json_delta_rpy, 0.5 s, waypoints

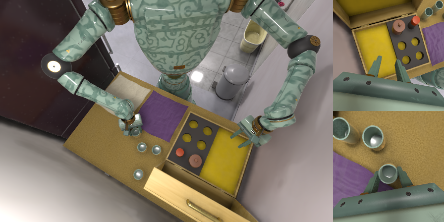R 414 -277 38, 28 4 -96, 17 -99 1, 48. L 556 192 200, 18 -36 -91, -90 -44 -1, 38. Base. Camera 656 -112 880, -38 2 -93, 12 99 -2

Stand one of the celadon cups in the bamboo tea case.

{"right": {"position": {"x": -6.1, "y": 22.7, "z": 50.6}, "rotation": {"roll": 0.0, "pitch": -0.1, "yaw": -0.1}, "grip": 0.36}, "left": {"position": {"x": -0.1, "y": -0.1, "z": 0.1}}}
